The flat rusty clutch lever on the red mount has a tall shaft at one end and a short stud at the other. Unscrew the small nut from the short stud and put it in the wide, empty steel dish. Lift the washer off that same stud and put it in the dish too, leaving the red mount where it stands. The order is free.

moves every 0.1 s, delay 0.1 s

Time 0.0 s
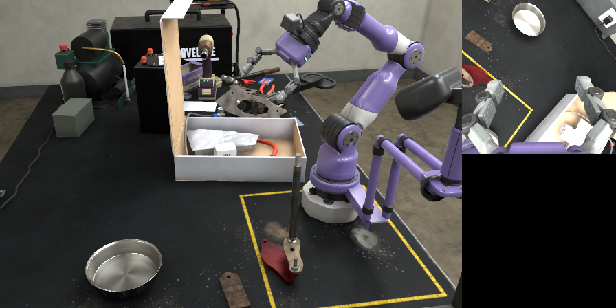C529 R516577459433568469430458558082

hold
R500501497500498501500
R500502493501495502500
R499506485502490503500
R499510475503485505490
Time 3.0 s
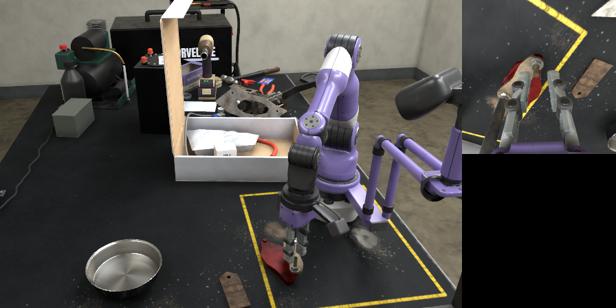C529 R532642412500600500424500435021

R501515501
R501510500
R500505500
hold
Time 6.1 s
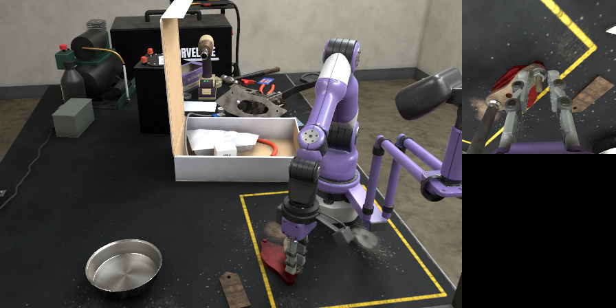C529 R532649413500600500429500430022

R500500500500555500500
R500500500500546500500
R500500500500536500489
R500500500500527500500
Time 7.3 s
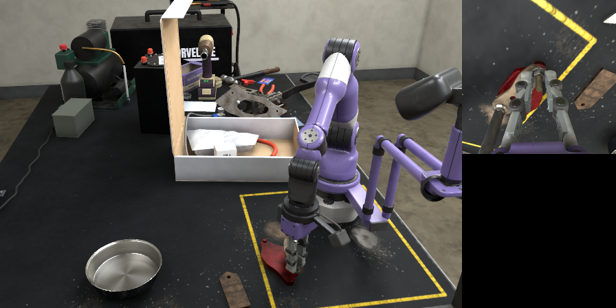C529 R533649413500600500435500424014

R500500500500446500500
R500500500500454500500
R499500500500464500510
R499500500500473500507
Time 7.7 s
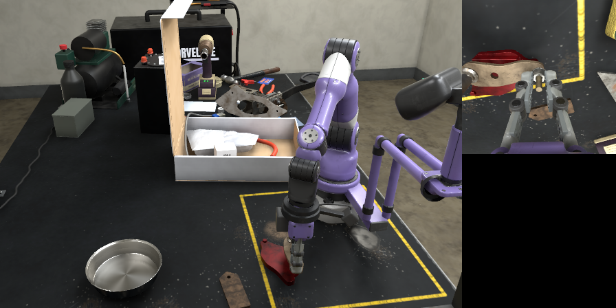C529 R532649413500600500505500400014

R500500500500484500500
R500500500500511500500
R500500500500537500500
R500500500500551500500
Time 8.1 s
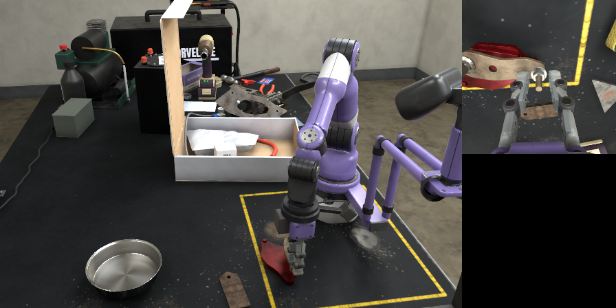C529 R532649413500600500507500400024

R500500500500557500500
R500500500500558500500
R500500500500558500500
R500500500500558500500
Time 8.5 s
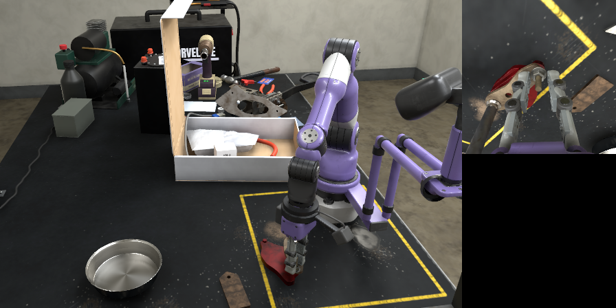C529 R532649413500600500429500430021

R500500500500555500500
R500500500500546500500
R500500500500536500490
R500500500500527500500
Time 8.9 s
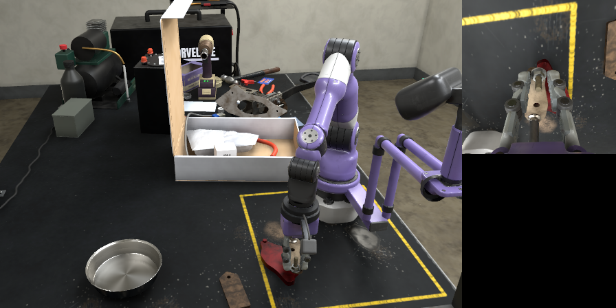C529 R532649413500600500400500499021

R500500500500516500500
R500500500500489500500
R500500500500462500500
R500500500500448500500
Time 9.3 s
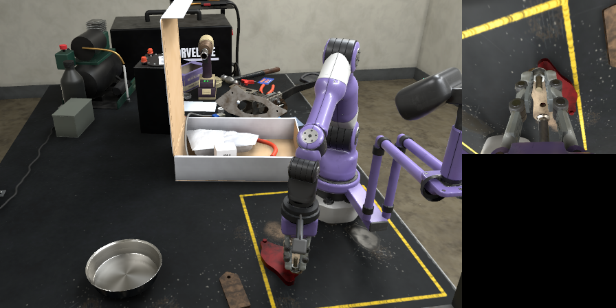C529 R532649413500600500400500500014

R500500500500443500500
R500500500500442500497
R500500500500442500497
R500500500500443500497
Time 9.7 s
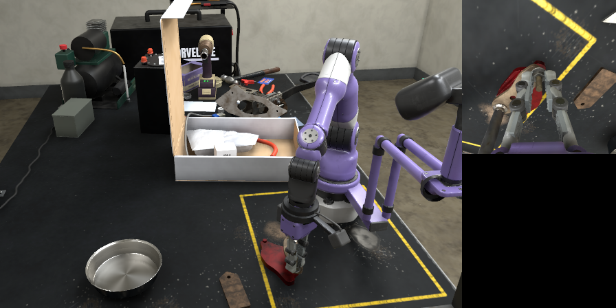C529 R532649413500600500435500424014

R500501500500445500497
R500501500500454500497
R500501500500464500508
R500501500500473500500
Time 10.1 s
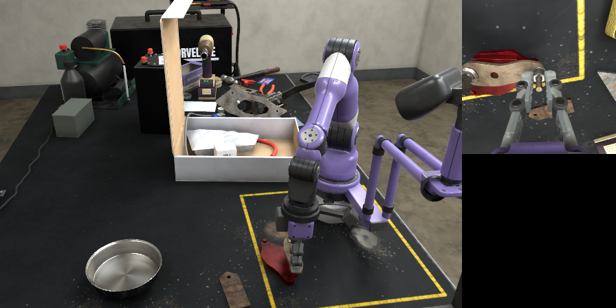C529 R532649413500600500498500400014

R500501500500484500500
R500501500500511500500
R500501500500537500500
R500500500500551500500
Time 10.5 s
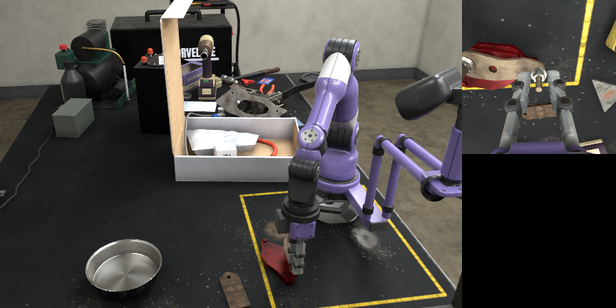C529 R532649413500600500507500400022

R500500500500557500500
R500500500500559500500
R500500500500559500500
R500500500500557500500
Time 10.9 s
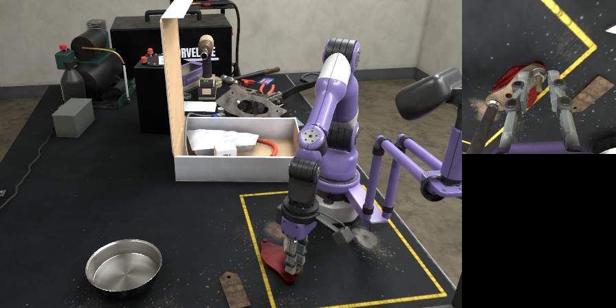C529 R532649413500600500437500423022

R500500500500554500500
R500500500500546500500
R500500500500536500489
R500500500500527500500
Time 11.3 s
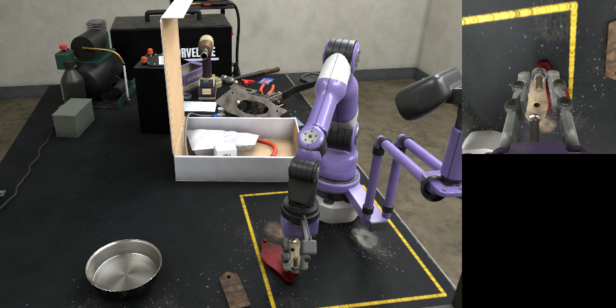C529 R532650413500600500400500492022

R500500500500516500500
R500500500500489500500
R500500500500462500500
R500500500500448500500
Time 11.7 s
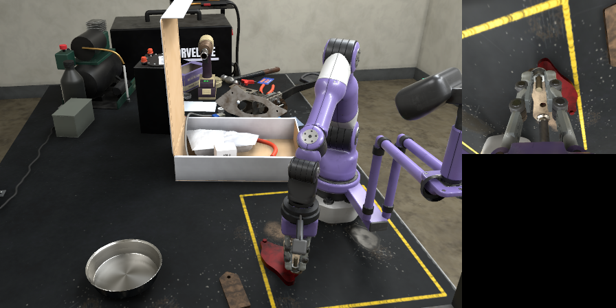C529 R532650413500600500400500500014

R500500500500443500497
R500500500500442500497
R500500500500442499497
R500500500500443499497
